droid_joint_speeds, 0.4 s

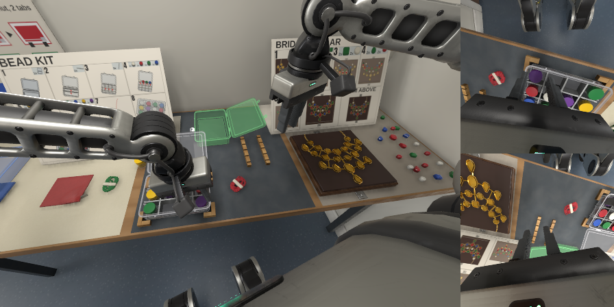R joints 107 71 -95 123 -79 96 -139, 351 -279 174, 0 0 -100, -20 98 0, 26. L joints 101 12 -112 112 -86 59 -99, 319 -34 48, -4 -16 -99, 25 95 -16, 38. Torso joints 309. Base. Head -23 49. Camera 112 -31 429, 61 -26 -75, -39 -92 0

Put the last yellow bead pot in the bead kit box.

[0.00, 0.00, 0.00, 0.00, 0.00, 0.00, 0.00, 0.77, 0.19, 0.09, 0.17, 0.02, 0.24, 0.18, 0.11, 0.65, 0.000, 0.000, 0.000, 0.000, 0.00, 0.00]
